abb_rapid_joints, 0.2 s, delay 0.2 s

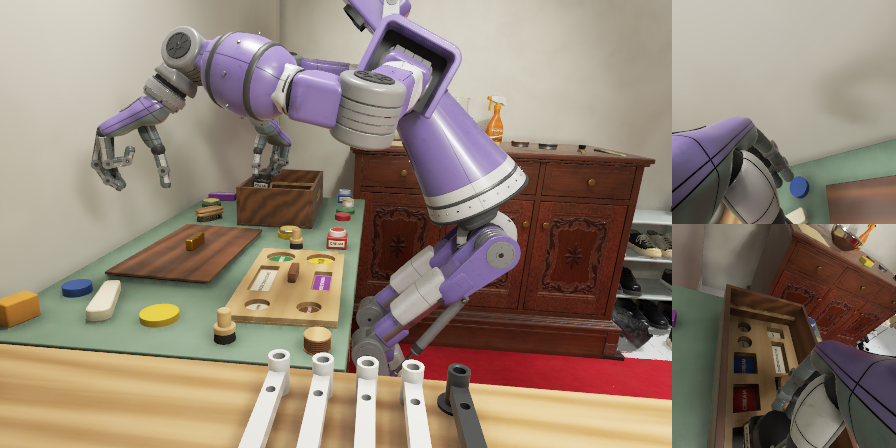R joints 128 4 -102 97 109 -104 -146, 393 19 886, 11 10 -99, -52 -84 -14, 36, tips 11 1 124, 21 52 124, 5 52 123, -10 40 66. L joints 57 76 -14 105 57 -75 40, 516 453 933, 0 0 -100, -93 -36 0, 53, tips 15 5 124, 21 -62 126, 4 -63 125, -10 -41 66. Torso joints 358. Base. Camera 123 1139 1072, 8 -96 -27, -100 -9 4
T_ROB_R: MoveAbsJ [127.7,4.1,-101.7,96.5,109.0,-103.8,-146.0], vmax, fine, tool0;
T_ROB_R: g_MoveTo 35.9;
T_ROB_R: Set_thumb [11.3,0.9,124.4];
T_ROB_R: Set_index [21.5,51.5,123.8];
T_ROB_R: Set_middle [4.5,52.0,122.5];
T_ROB_R: Set_ring [-9.8,40.1,66.2];
T_ROB_L: MoveAbsJ [56.5,76.3,-13.9,105.4,57.4,-75.3,39.9], vmax, fine, tool0;
T_ROB_L: g_MoveTo 52.7;
T_ROB_L: Set_thumb [15.2,5.4,123.9];
T_ROB_L: Set_index [20.8,-61.8,125.7];
T_ROB_L: Set_middle [4.3,-62.8,124.9];
T_ROB_L: Set_ring [-9.7,-40.6,66.1];
Set_torso [358.4];
Set_base [0.0,0.0,0.0];

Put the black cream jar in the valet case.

T_ROB_R: MoveAbsJ [123.8,3.4,-105.7,95.4,105.2,-99.7,-145.6], vmax, fine, tool0;
T_ROB_R: g_MoveTo 21.4;
T_ROB_R: Set_thumb [12.6,19.8,124.9];
T_ROB_R: Set_index [20.3,42.7,119.8];
T_ROB_R: Set_middle [4.7,43.1,117.5];
T_ROB_R: Set_ring [-9.8,40.2,66.6];
T_ROB_L: MoveAbsJ [56.0,76.2,-14.1,105.3,57.1,-74.9,40.0], vmax, fine, tool0;
T_ROB_L: g_MoveTo 52.8;
T_ROB_L: Set_thumb [15.0,5.5,123.9];
T_ROB_L: Set_index [20.8,-61.7,125.7];
T_ROB_L: Set_middle [4.3,-63.0,124.9];
T_ROB_L: Set_ring [-9.7,-40.6,66.0];
Set_torso [362.0];
Set_base [0.1,0.0,0.0];
